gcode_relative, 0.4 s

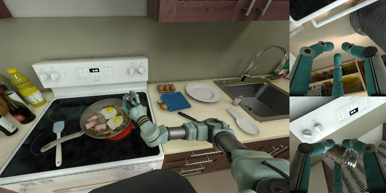R 577 -63 237, 97 24 7, -20 59 79, 34, tips 0 -17 146, 14 11 147, -35 20 149. L 299 381 286, 0 0 -100, 0 -100 0, 20, tips 0 18 147, 15 -9 147, -15 -9 147. Base. Head -15 40. Camera 107 -21 648, 74 -20 -64, -27 -96 0

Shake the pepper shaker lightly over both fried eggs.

T1 G91 G1 X8.9 Y59.6 Z-6.2 A-31.2 B-7.2 C11.9 S19.2
T2 G91 G1 X0.0 Y0.0 Z0.0 A0.0 B0.0 C0.0 S19.3
